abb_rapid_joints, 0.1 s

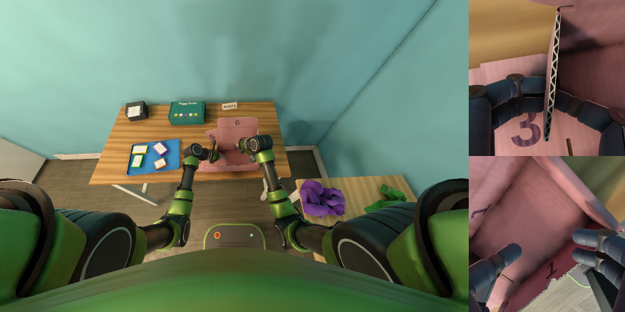R joints -16 3 107 18 -72 145, 523 -66 89, 10 -5 -99, -64 -77 -3, 53, tips 0 -36 133, 12 34 134, -12 34 133. L joints -3 3 89 46 -75 64, 572 105 7, 49 -11 -87, -22 -97 -1, 0, tips 0 7 125, 12 -8 128, -12 -8 127. Torso joints 640. Base. Head 0 61. Camera 96 0 848, 49 0 -87, 0 -100 0
T_ROB_R: MoveAbsJ [-16.5,2.9,106.9,18.4,-71.8,144.6], vmax, fine, tool0;
T_ROB_R: g_MoveTo 52.9;
T_ROB_R: Set_thumb [0.0,-35.6,132.6];
T_ROB_R: Set_index [11.5,34.3,133.8];
T_ROB_R: Set_middle [-11.5,34.4,133.5];
T_ROB_L: MoveAbsJ [-3.3,2.8,88.8,45.9,-75.4,63.5], vmax, fine, tool0;
T_ROB_L: g_MoveTo 0.0;
T_ROB_L: Set_thumb [0.0,7.4,125.3];
T_ROB_L: Set_index [11.5,-7.9,128.3];
T_ROB_L: Set_middle [-11.5,-8.0,126.6];
Set_torso [639.6];
Set_base [0.0,0.0,0.0];
Set_head [0.0,60.8];

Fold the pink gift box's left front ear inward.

T_ROB_R: MoveAbsJ [-18.1,5.8,95.9,15.4,-66.6,148.1], vmax, fine, tool0;
T_ROB_R: g_MoveTo 52.8;
T_ROB_R: Set_thumb [0.0,-35.8,132.9];
T_ROB_R: Set_index [11.5,34.3,134.1];
T_ROB_R: Set_middle [-11.5,34.5,133.8];
T_ROB_L: MoveAbsJ [-3.1,2.9,87.3,46.5,-74.8,62.5], vmax, fine, tool0;
T_ROB_L: Set_thumb [0.0,2.5,122.8];
T_ROB_L: Set_index [11.5,-3.4,126.5];
T_ROB_L: Set_middle [-11.5,-4.9,126.9];
Set_head [-0.1,60.8];
